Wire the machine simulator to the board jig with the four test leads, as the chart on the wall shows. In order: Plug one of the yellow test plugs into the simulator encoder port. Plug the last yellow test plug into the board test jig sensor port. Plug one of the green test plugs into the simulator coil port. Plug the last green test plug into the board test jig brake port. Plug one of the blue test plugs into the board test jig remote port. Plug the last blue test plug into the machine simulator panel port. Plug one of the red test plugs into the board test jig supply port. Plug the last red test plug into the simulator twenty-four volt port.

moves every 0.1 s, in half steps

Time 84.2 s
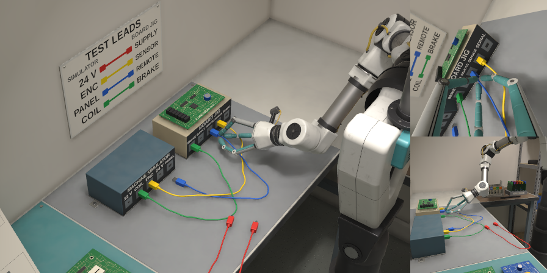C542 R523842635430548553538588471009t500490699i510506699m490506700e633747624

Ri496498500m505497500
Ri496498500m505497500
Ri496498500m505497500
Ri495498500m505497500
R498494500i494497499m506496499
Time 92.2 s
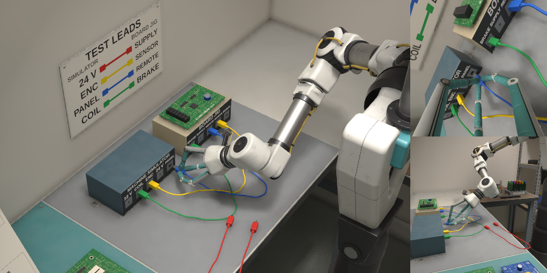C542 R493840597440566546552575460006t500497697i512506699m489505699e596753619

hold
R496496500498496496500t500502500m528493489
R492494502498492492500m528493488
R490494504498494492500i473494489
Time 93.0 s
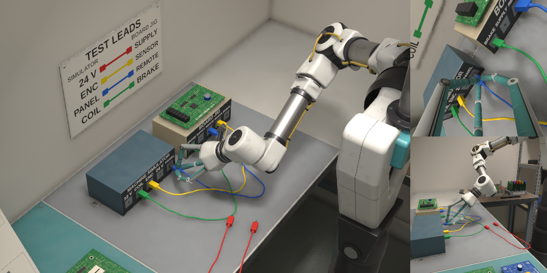C542 R490840598441569543557572461007t500496697i512506699m489505699e595751620

R494498502
R494498502m528494488
R492496504
R492496506t500502499i470493487m531493487
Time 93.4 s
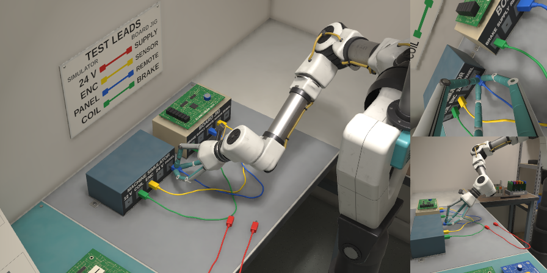C542 R490840599441569543557572461006t500497697i512506699m489506699e594750620

R492496506t500504499i468491486m533492486
R490498506t500506498i467491485m534491485
R488498509t500505498m533492485
R490498506
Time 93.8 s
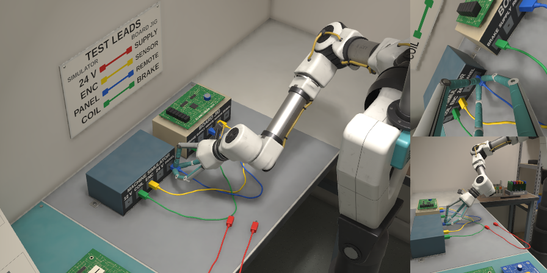C542 R489840600442569542557572461006t500499696i512507699m489507699e594750620

R500498498500500500500t500503499i467491485
hold
Rt500502500i466491485m534491485
Rt500502500
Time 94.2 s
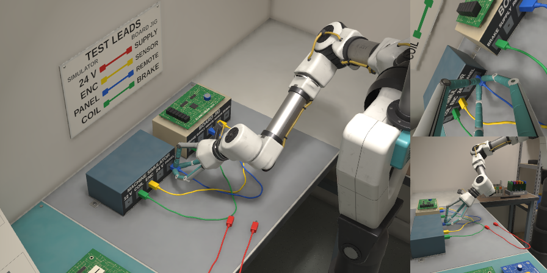C542 R489840600442569542557572461006t500498697i512508699m489507699e594750620

hold
Rt499501500
Ri469489486m532489485
R500498500i484496494m516496494
R498496502t500501500i500501500m500501500
R496496502t500499500i501501500m499501500
Rt500498500i501501500m499501500
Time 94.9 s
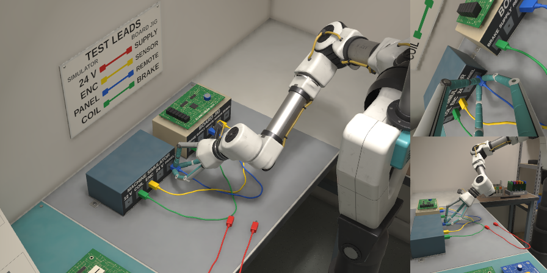C542 R489839600442569542557572461009t500498697i513509699m487509700e594750620

R500498498t500497500i501500500m499500500
R502498494t500496500i502501500m498501500
R508502490504500506500t500490502i504502500m497502500
R515506485509500512500t500489502m498501500
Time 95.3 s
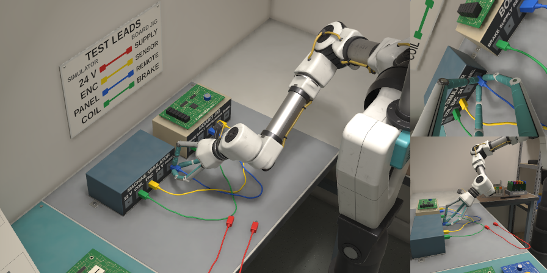C542 R489839600441568543556573461017t500492697i516510699m485510700e594750620

R521512481511502518500t500492502i501500500m500499500
R523512481513502519500t500498501
R525514479517504523500t500503501i496497500m504497500
R523514479519504527500t500504500m505497500
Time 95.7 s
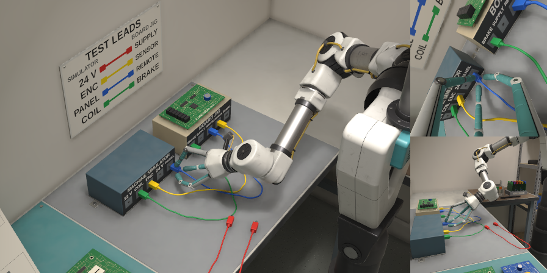C542 R492841597434558548547582466021t500485700i516509699m485509700e597757617

R519510481517502525500t500505500i496498500m505497500
Rt500505500i496498500m505497500
R504500494t500505500i496498500m505497500
Rt500505500i496498500m505497500
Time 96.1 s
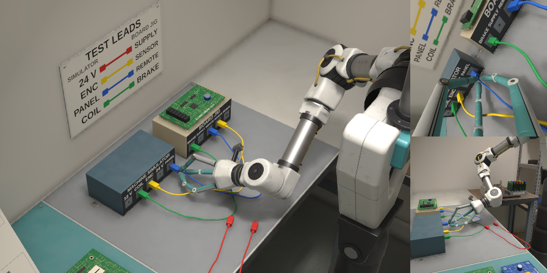C542 R494842596429547553537588472007t500492700i511507699m492505700e598763614

Rt500505500i496498500m505497500
Rt500505500i496497500m505497500
R500496500t500506500i496497500m506497500
R496494502t500508499i495497500m506496499
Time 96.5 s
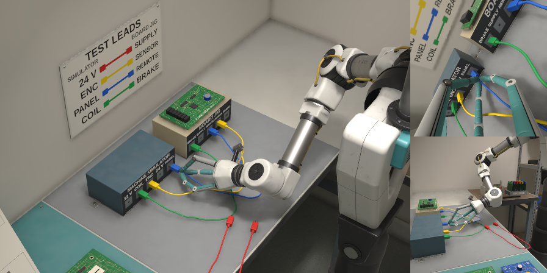C542 R494842596429547553537588472002t500495701i509506701m495503701e598763614

R492494504i494496499
R488492507t500506498i497497499
R486492511t500519491i480487490m522486488
R483492513t500531484i464478479m537477477
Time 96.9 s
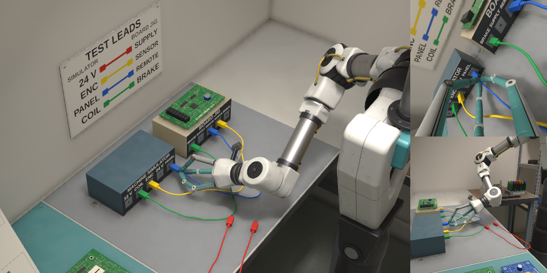C542 R493841596429547553538588472000t500498700i508507700m495505701e598763614

R481490515t500538479i455472471m547471468
R479490515
R477490517
R477490521m546471469
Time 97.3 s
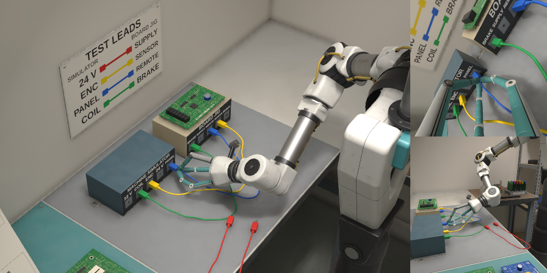C542 R491841597429547552538588472000t500500699i506507699m496505700e598762614

R477490521e490486506
R477488523
R475488523
R477490523
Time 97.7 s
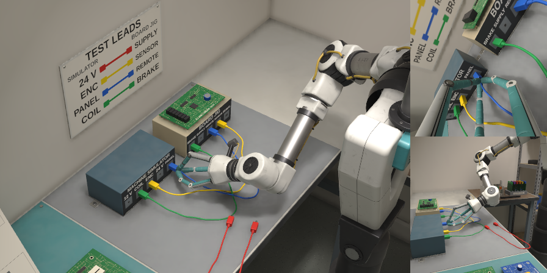C542 R491840598429548552539588471000t500501699i506509699m496506700e597761615

R477490523
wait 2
R487494515
R496498506t500533482i458470473m545470470
R502502500t500522488i469477482m534477480
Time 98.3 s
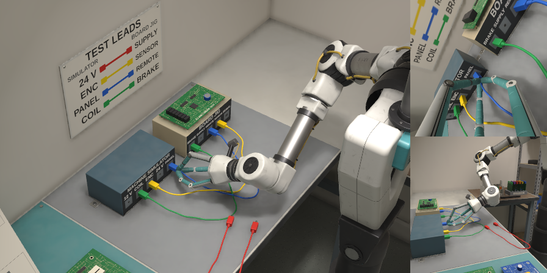C542 R491841597429548552539588471000t500501699i506508699m496506700e597761615

R506502496t500500497i491490495m509491494
R506502496t500484500i507500500m491502499
R506500496t500483501i510503501m489506499
Rt500483502i510505502m488507501e490490502
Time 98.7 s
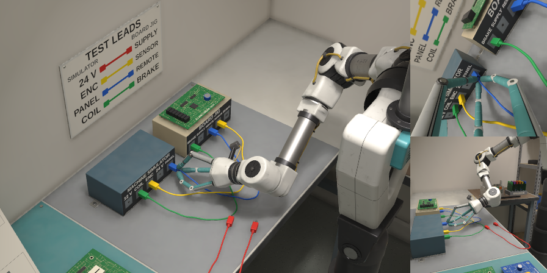C542 R492841597429547553537588472013t500486699i511507699m489506699e597762614

Rt500495501i505502501m495503501e478478507
Ri502501500m498501500e468470508
R509486488500504498500t500499500i502501500m498501500
R525466471498508498500
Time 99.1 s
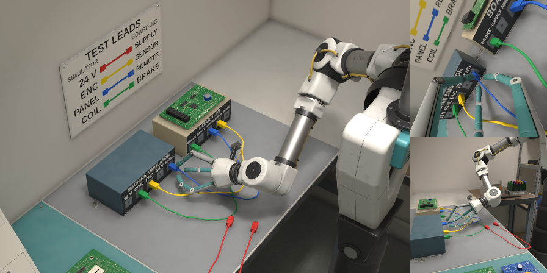C542 R493841597429547553537589472026t500480700i517510700m483510699e593759615

R546454448494522494500
R559450427490540490500
R568458411485554487500
R570466405483562485500e453572430
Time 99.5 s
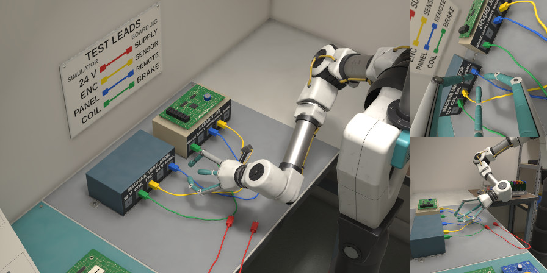C542 R503833586443553563534585459029t500479700i518510700m482510700e591764611

R560476421485552487500e449550440
R539484446490536490500e456520462
R521492471496520496500e465496484
R500498458490510500500e428452495
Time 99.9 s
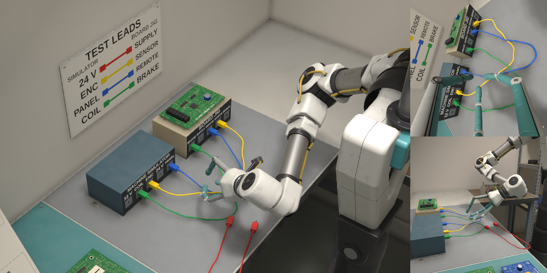C542 R513831576464561570528579445029t500479700i518510700m482511700e583770602

R493502446488504501500e368384498
R507498474494510496500e327318490
R524494509502516494500e363334484
R531490517504518494500e427400487
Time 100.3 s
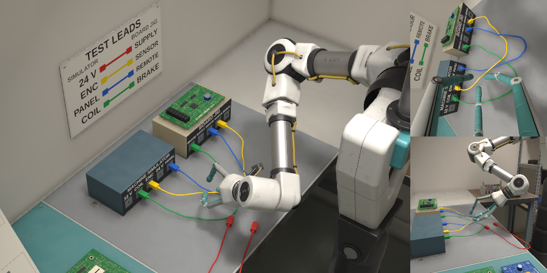C542 R514831571467564570525577441030t500479700i518510700m482511700e558746600

R526492501500516496500e478470493
R518494489496512496500e496498496
R511496485496512498500
R511496483496512498500
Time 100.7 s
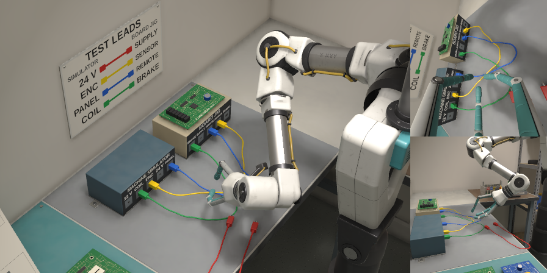C542 R518830571474565572521576439030t500479700i518510700m482510700e555743598

R524496465492524496500
R543498442484540497500e487520477
R558502423480554497500e476514467
R562504419478560499500e470498467
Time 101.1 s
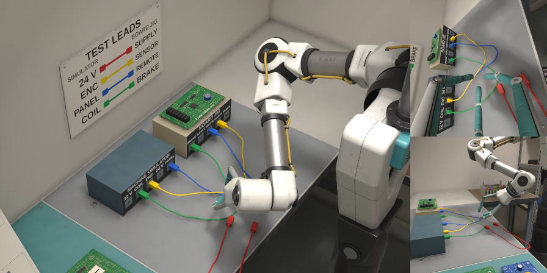C542 R526831563490571570508570429030t500479700i518510700m482510700e553746595

R562514421476562499500e475492473
R559524427476562501500e479488483
R547536444480552501500e483488487
R534542460488534501500e483488487
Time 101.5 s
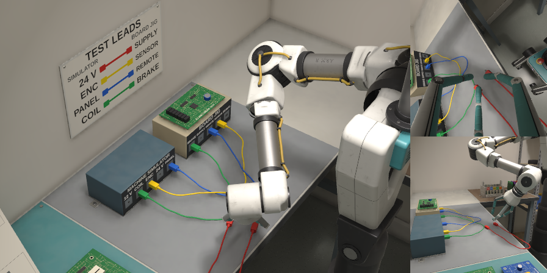C542 R538836550514580558481560422030t500479700i518510700m482511700e548745590

R519534479494518500500e488488491
hold
hold
hold
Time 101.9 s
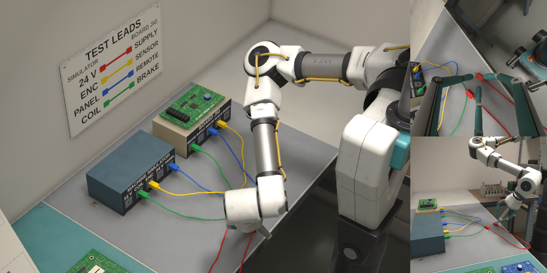C542 R541840547518582555474558423030t500479700i518510700m482510700e547744588

hold
R502514508500498500500
R505528516500496500500
R507534518
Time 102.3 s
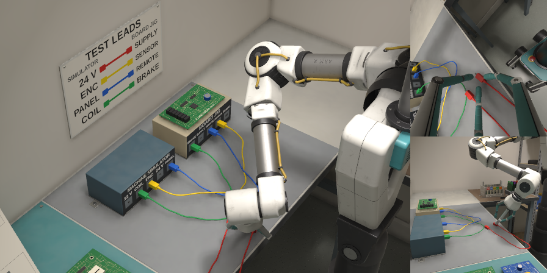C542 R541843548518582555475558422030t500479700i518510700m482510700e548745589

R507530512t500503500i497498500m503499500
R502520506t500505500i495497500m504497500
R500514500t500505500i495497500m504497500
Rt500505500i495497500m504497500
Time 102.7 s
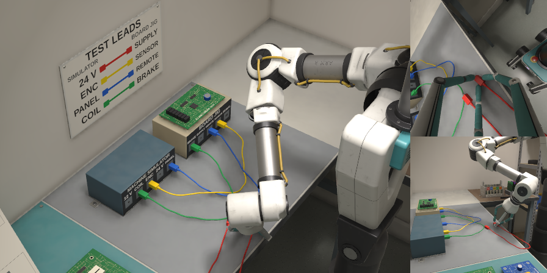C542 R541847550517582555476558422020t500483700i514508700m485508700e549746589

Rt500505500i495497500m505498500
R502500498t500505500i499500500m501500500
Rt500505500
Rt500501500i496499499m503499499
Rt500507497i487493496m512494496
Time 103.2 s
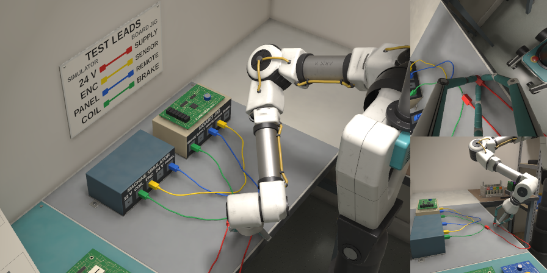C542 R541848550517582555476558422015t500489700i513507700m486507700e549747589

hold
Rm513494496
Rt500507498i487494495m514495495
Rt500508497i485494494m516494494
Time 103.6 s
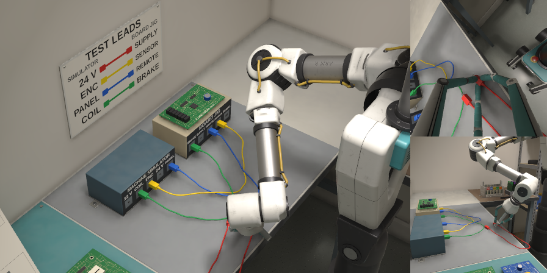C542 R541848550517582555476558422010t500491698i512504700m487505700e549747589

R500500498i483494494m517494494
Rt500509497i481493493m518493493
Ri480492492m520492492
Rt500509497i478492491m522492491
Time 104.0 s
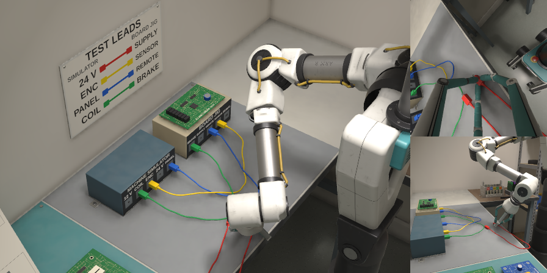C542 R541848550517582555476558422009t500493697i511504700m488505699e549747589

R500498498t500510497i477492490m523491491
R500482502t500511497i475491490m525491490
R499464512500496500500t500511497i474490488m526490489
R492444540502486500500i471489487m528490488
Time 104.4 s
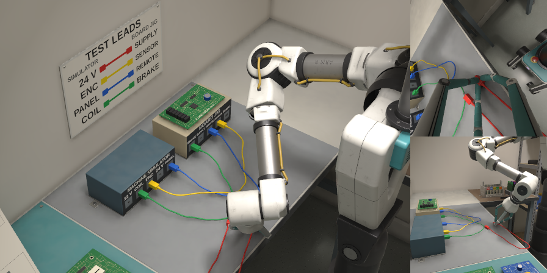C542 R541845551517582555476558422006t500496697i511504700m488505699e549745590

R487432571504472500500t500510496i470489486m530489487
R484438593508458500500t500511496i468489485m531488486
R483450605512448499500i467488484m533488485
R481466611514444499500
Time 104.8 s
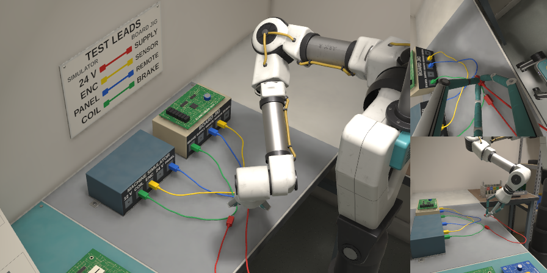C542 R538835567503580561494561421006t500497697i511505700m488505699e552732600

R479476613514442499500e551436562
R477486615512440501500i466489484m533489485e586464578
R477492615512440503500e616486589
R478500617512440505500i467490484m533490485e655512595
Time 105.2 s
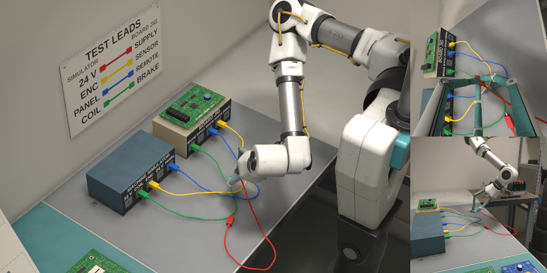C542 R531832588480575563522566428006t500497696i511505700m488506699e565724613

R474504617512440505500e680526588
R470510620512440507500t500508497i466491485e692522575
R466514620512440509500e685512555
R460524618510440510500e672512536
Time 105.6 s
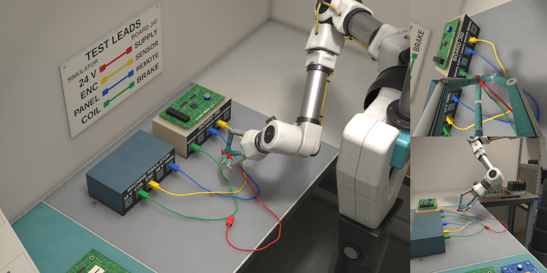C542 R524833609456570556542572444006t500497696i511505700m488506699e596727627

R457530612510444510500i466491484m533491485e649520519
R460534588506460506500t500507498e602528505
R465530560504478504500t500506498m534491485e556532497
R475518529e524522497
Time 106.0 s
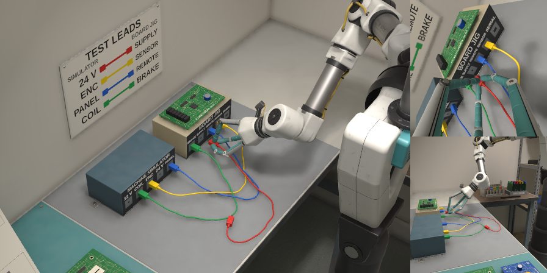C542 R516839625440566546552575460006t500497697i511505700m488506699e615731629

R486508511i465491484e510514498
Rt500505499
hold
Ri465492484m534492485
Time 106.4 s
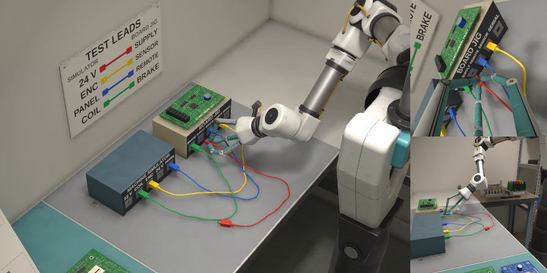C542 R514840627439565545552576461006t500497697i511505700m488506699e616733629

Rt500504498
Ri464492483m535492484
R498496500498500496500t500504499
R494492504494502490500t500503499e504490502
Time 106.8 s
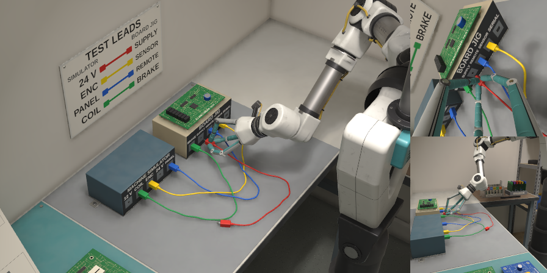C542 R514840627440566545553575461006t500497697i511505700m488506699e616733629

R490492504e508494502
R490494504t500503499e510504500
R492496504498500498500e512506499
R494496504e512512497
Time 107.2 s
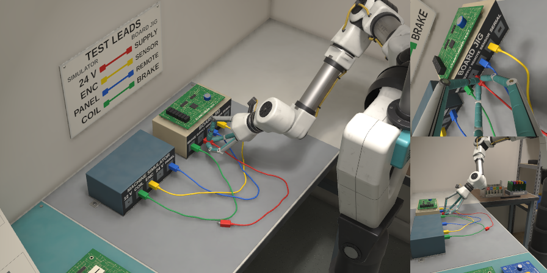C542 R513840628442569543555572458006t500497697i511505700m488506699e617733629

R494496502e514512497
R494498502e512512497
R494496502t500503500e512512497
R492496502e512512497
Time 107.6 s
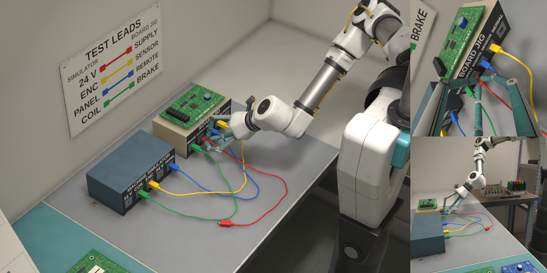C542 R512840629443570543556572458006t500497697i511506700m488506699e618735629

R492496504e510516496
R490496504e510510498
R490496506e506508498
R488496507
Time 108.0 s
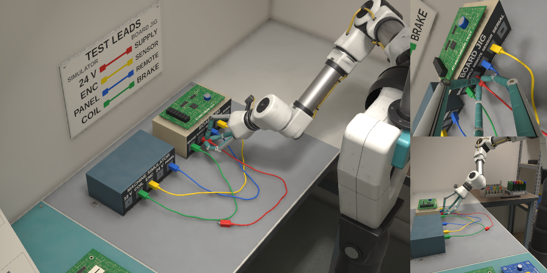C542 R511839629443570543556571457006t500498697i511507700m488508699e620737628

R486496509
R486498509
R500498498
hold
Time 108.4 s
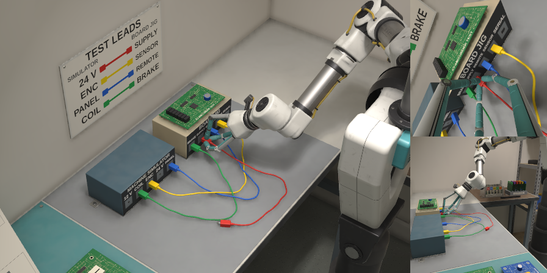C542 R511839630443570543556571457007t500498697i511508700m488509699e620737628

hold
Rt500502499
hold
hold
hold
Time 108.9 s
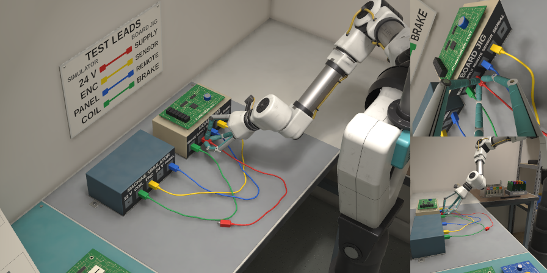C542 R511840629443570543556571458007t500498697i511507700m488508699e620737628

R496496500498498498500
R494496502494498496500e510500500
R492494504
R490494504
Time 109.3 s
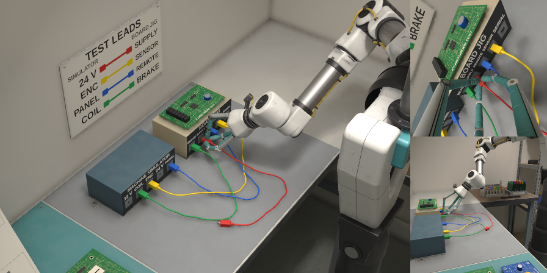C542 R511840630444572540557569456007t500498696i511508700m488508699e621737628

R490496506e506508498
R488496507e504508498
R486496509e502502500
R484496511
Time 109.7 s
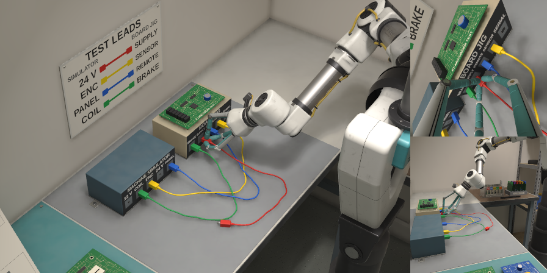C542 R511839630444573540558569456007t500499696i511508700m488509699e622738628

R482496511
R482496511
R500498498
hold
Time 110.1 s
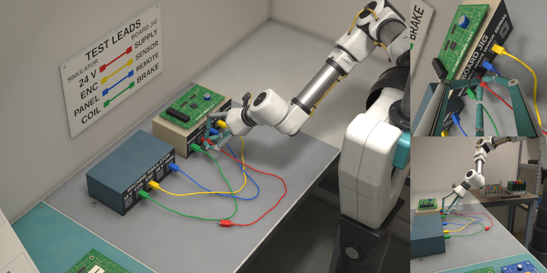C542 R510839630444573540558569456007t500499696i511509700m488510699e621737628

R500498498
hold
R498496500500500500500
hold
